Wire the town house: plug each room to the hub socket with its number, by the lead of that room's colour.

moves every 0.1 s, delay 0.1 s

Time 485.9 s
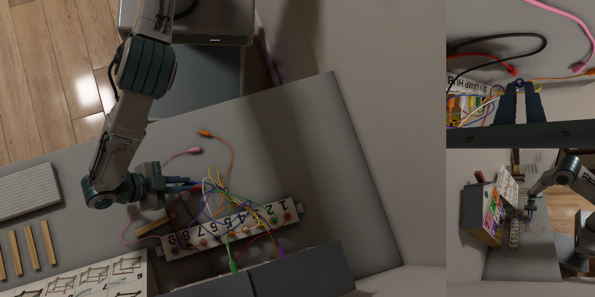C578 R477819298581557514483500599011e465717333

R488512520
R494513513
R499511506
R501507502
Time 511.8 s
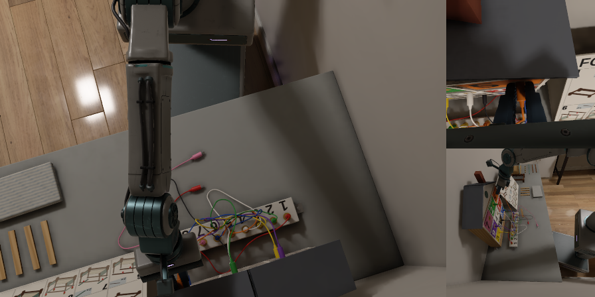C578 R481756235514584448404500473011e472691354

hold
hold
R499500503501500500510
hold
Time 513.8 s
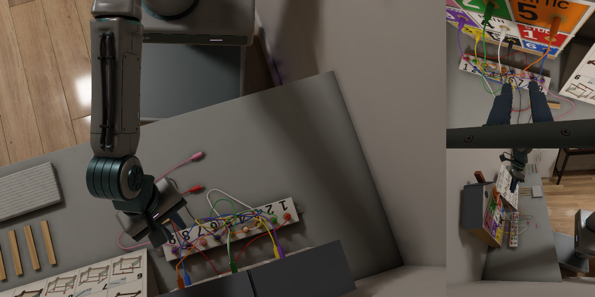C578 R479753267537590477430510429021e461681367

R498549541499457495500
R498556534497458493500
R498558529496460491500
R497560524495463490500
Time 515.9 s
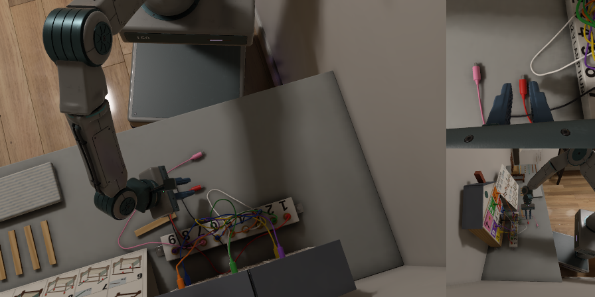C578 R482817292561576522533500406021e438711342

R506520501
R504515501
R502510500
R501506500
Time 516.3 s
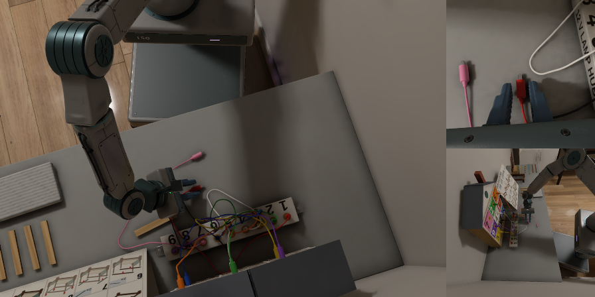C578 R484825293561576521532500405021e438715339

hold
hold
R500500500500500500479
hold
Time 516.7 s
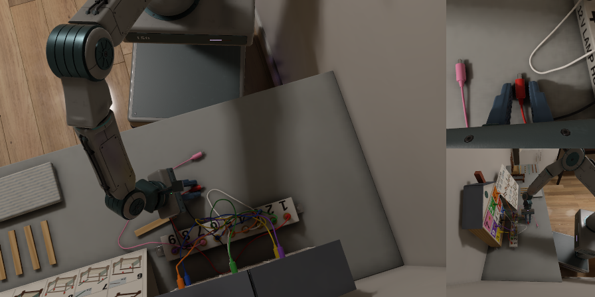C578 R484826293561576521532500405020e438715339

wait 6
R501501500
hold
hold
R501497500
R500492500
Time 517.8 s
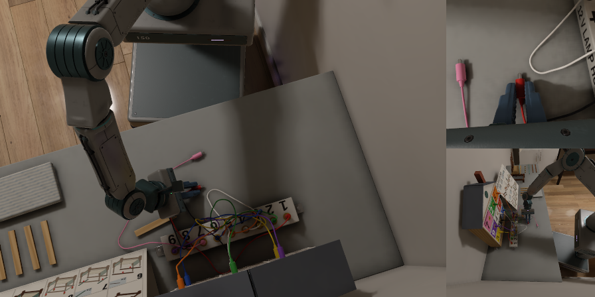C578 R484825293561576521532500405011e438715339

R499482499500503500500
R496473498501508500500
R493462496502516501500
R489454493503524501500e503463528
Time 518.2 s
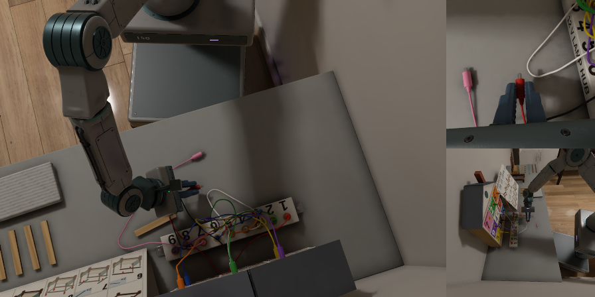C578 R482813291563577512516502401011e438707344

R487450487504532502500
R485452480504539502500
R485458473502543504500
R486464468501544505500
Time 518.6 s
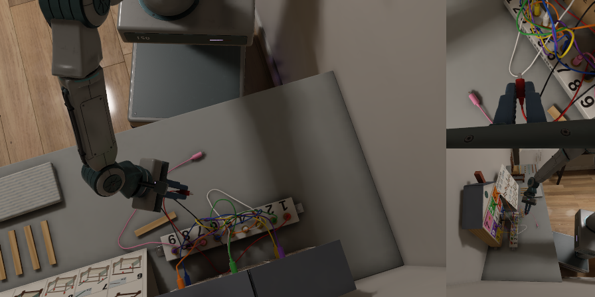C578 R477796284560579485469506405011e442691358

R489469464499544504500
R489473463497544503500
R490475464496541501500
R493477465495537500500
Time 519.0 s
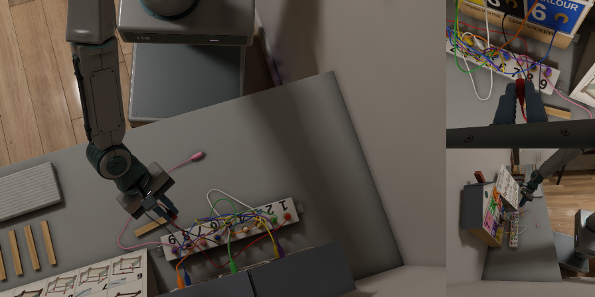C578 R472785269537580453420502440011e453683366

R498482464495530499500
R502486463495522499500
R507492462497513499500
R510496462
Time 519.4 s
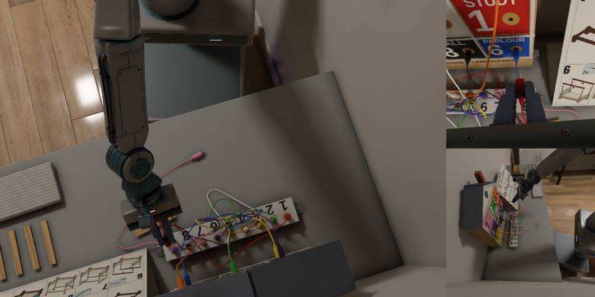C578 R473779252519577439404501471011e463684363

R510499467499502500500
R508500473
R506500482
R504500488
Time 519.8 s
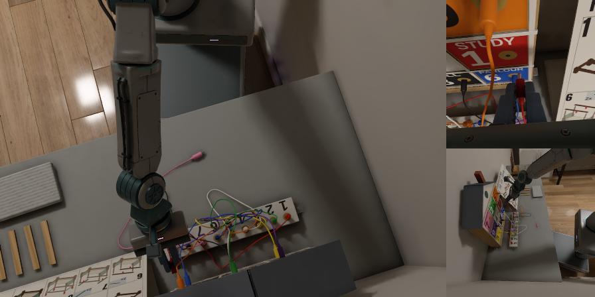C578 R475779243518576438404500472011e468689355

R505500496
R507500500
R508500503
R508500503
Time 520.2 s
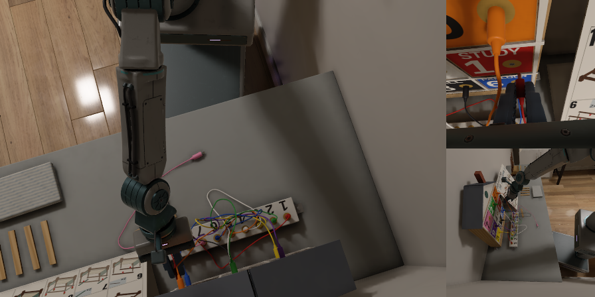C578 R478779242518576438404500472011e469690355

R505500502
hold
hold
R501499498e505501499
R502499496
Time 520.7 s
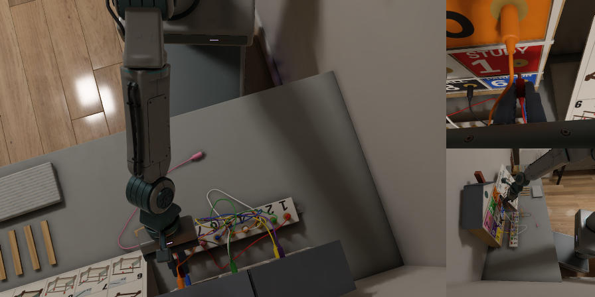C578 R479779242518576438404500472011e471690355

R503500494
R502501492
R503500489
R504499488
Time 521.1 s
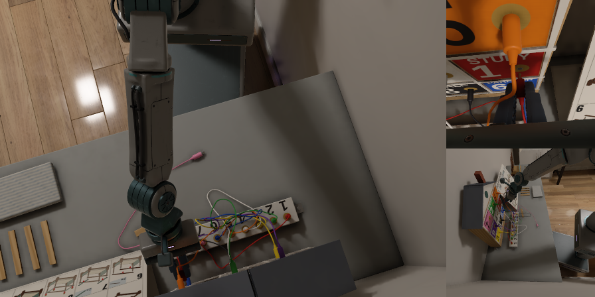C578 R480779239518576438404500472011e472692353

R504499487
R505500485
R505500484
R504500487
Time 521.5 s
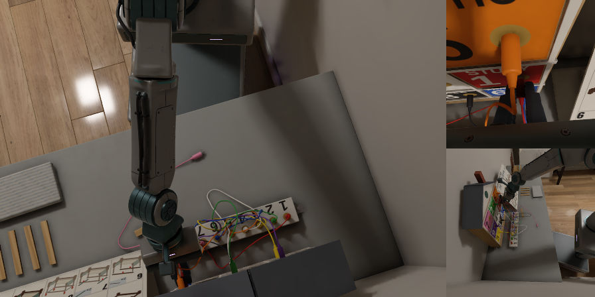C578 R481779236518578440404501472011e474694350

R503500491
R502500495
R500500499
R499500502
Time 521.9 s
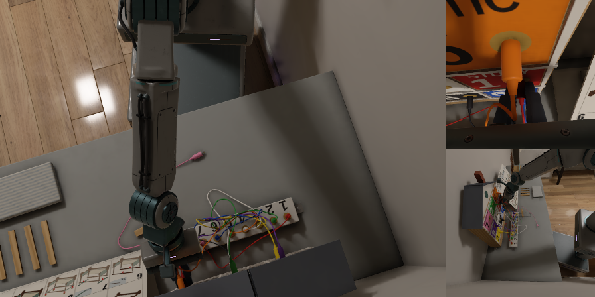C578 R481779236518577439404500472011e474694351

hold
R500500502
hold
hold
R501500501500499500510
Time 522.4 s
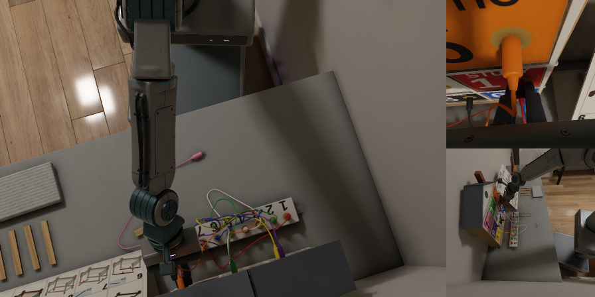C578 R481779236518576438404500472011e473693351

hold
R500499500
hold
hold
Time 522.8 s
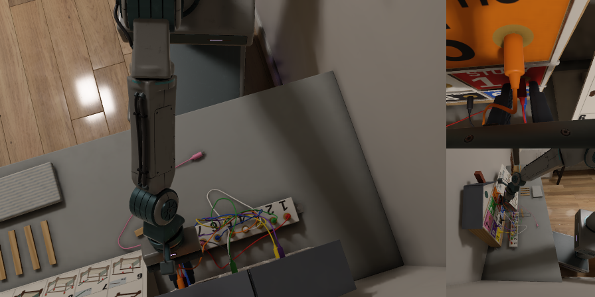C578 R481779237519576438404500471021e473693352

hold
R499497502
R498494505
R497488510501500500500
R496484515501498500500
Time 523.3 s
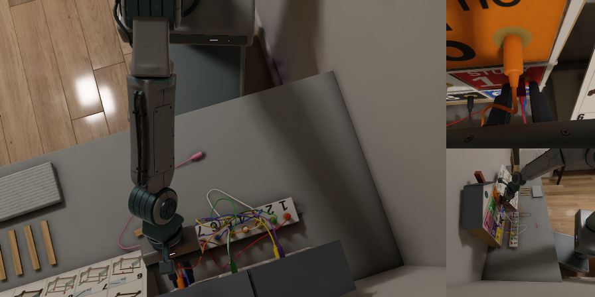C578 R481777238519576438404500471021e473691354

R496481522502493501500
R496481530503487502500
R496487538504479503500
R498494544504471502500
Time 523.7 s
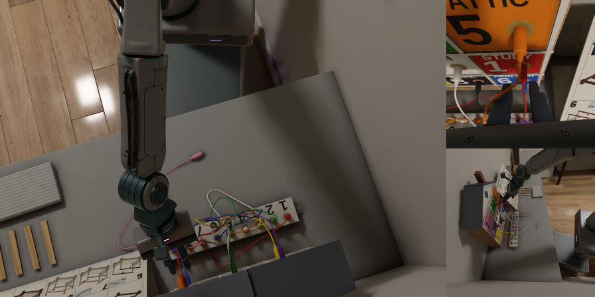C578 R479770248525579443409499459021e467684362

R499504548503465502500e475492514
R500513552502460502500e477496509
R501522555500458502500
R500528555499457501500
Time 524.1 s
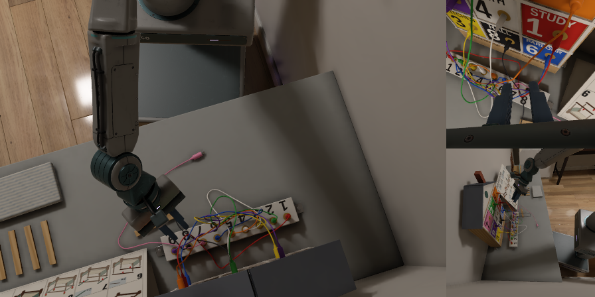C578 R479772268546581464440499420021e457682367

R500533556499458501500
R500537556500458502500
R499539556501458502500
R498541553502460502500
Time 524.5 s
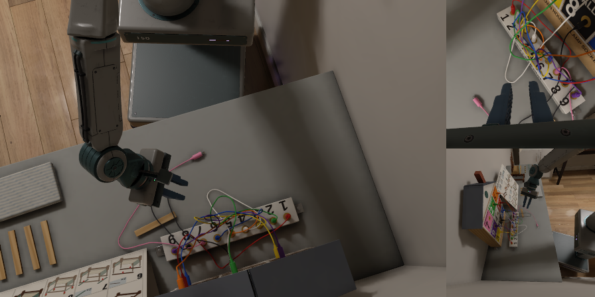C578 R480785291557582494495497400021e451684364

R499542546502466501500
R500540538503473500500
R501535528503481500500
R502528518502488500500
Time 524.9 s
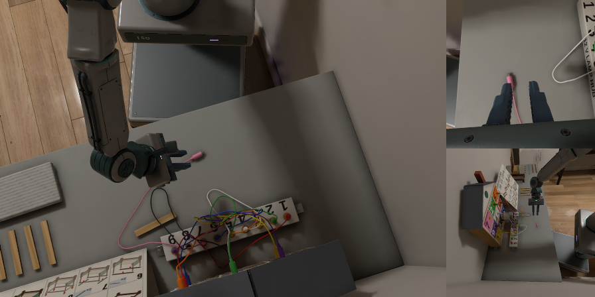C578 R480802309553582522539499408021e448691357

R503519509500494500500
R502512504
R501506501
hold
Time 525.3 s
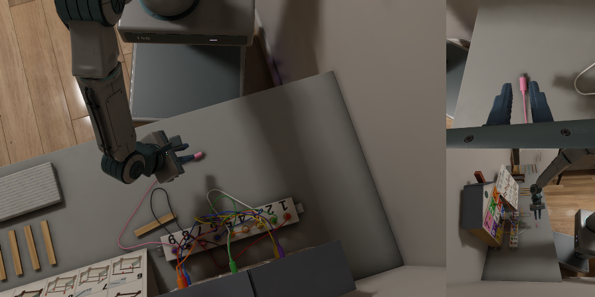C578 R481809313551582527547500412021e447693354

hold
hold
R501504500e504502497
R503510501
R505519501
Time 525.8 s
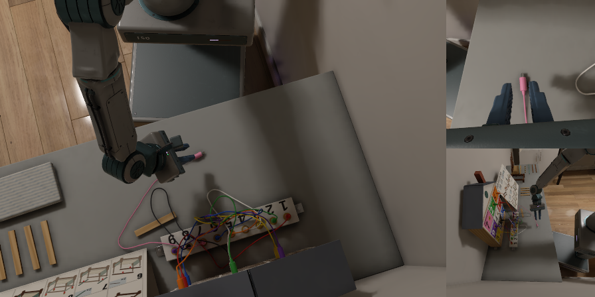C578 R481810313551582526546500411021e448694353

R506525502
R506527502
R506526502
R505521502
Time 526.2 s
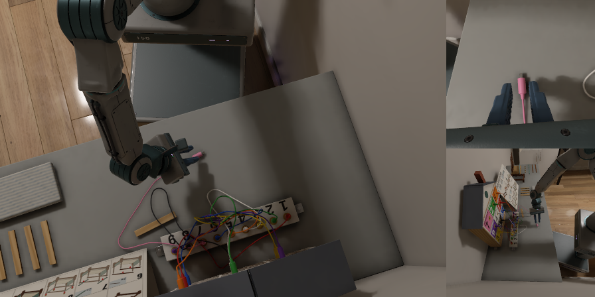C578 R483820313551582527546500411021e447700347

R503515501
R501509501
R500505500
R500503500
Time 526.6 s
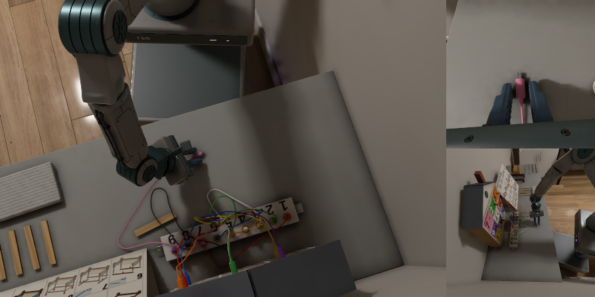C578 R485826314551582526546500411021e446703345

R500501500
hold
R500500500500500500479
hold
hold
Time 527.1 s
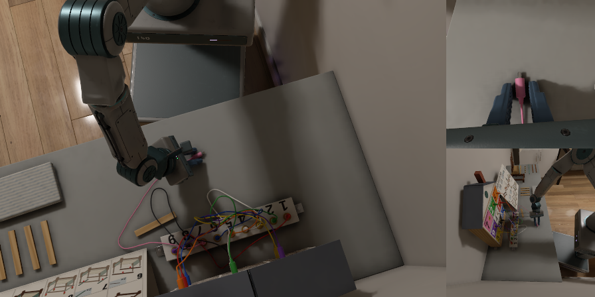C578 R484826314551582526546500411011e446703345

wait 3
R500496500
R500492500
R499484499500502501500
R496476496500504503500
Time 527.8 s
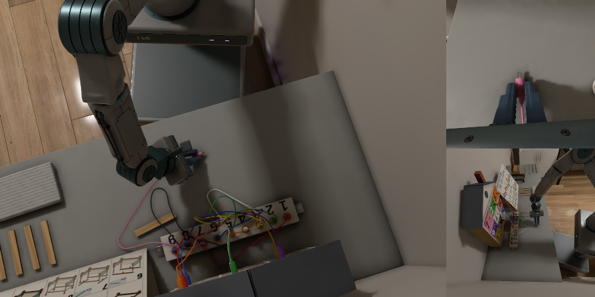C578 R484824314551582526546500411011e447701347

R491466490499509505500
R485459485498514507500
R480452481497519509500
R477448477496522510500e517467536
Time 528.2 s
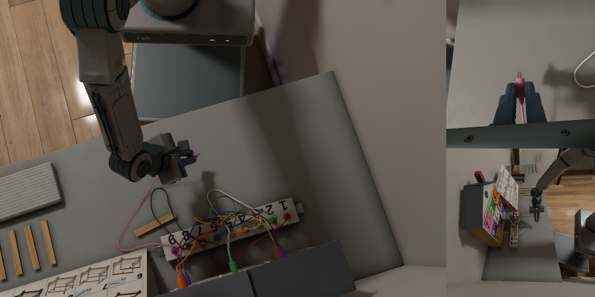C578 R479807308546587515528501404011e451689358

R477445476496525510500e519470537
R479444476496526509500
R484442479496526507500
R489439481495525506500
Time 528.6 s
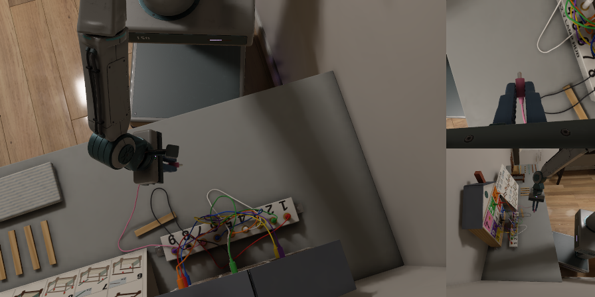C578 R470784298536593495492497400011e458678373

R494437483495524504500
R497437485496524503500
R500439486496524501500
R505442488496523500500
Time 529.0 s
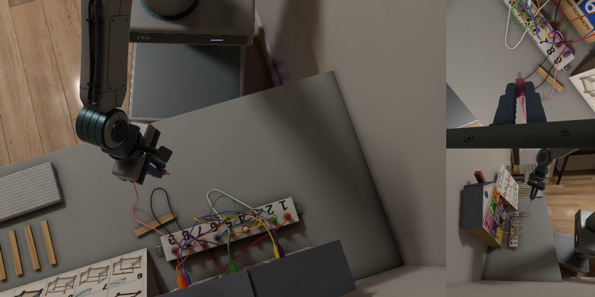C578 R468761293528594480463491408011e463672387

R514451493497522499500
R525463498497521499500
R539479504497520498500
R550490510497519497500
